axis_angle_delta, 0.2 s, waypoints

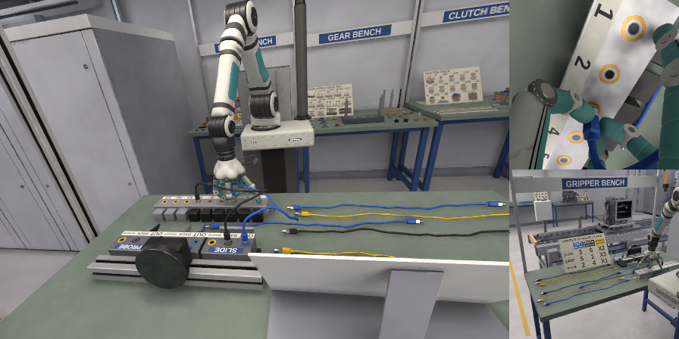R 469 -102 59, 5 1 -100, 84 -54 4, 10, tips 0 -13 132, 89 -29 145, 7 9 131, -6 13 132, -98 -32 141. Base. Camera 1152 87 473, -90 -14 -41, -10 99 -11

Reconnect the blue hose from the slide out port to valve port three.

position: 0.0 0.0 -0.6; rotation: 0.53 0.77 0.36 0.1; gripper: 0.0; thumb: 0.0 1.9 -1.6; index: 0.0 0.0 0.0; middle: -1.0 -1.3 -1.3; ring: 0.8 -1.7 -1.4; little: -0.1 0.0 -0.1
base: 0.0 0.0 0.0
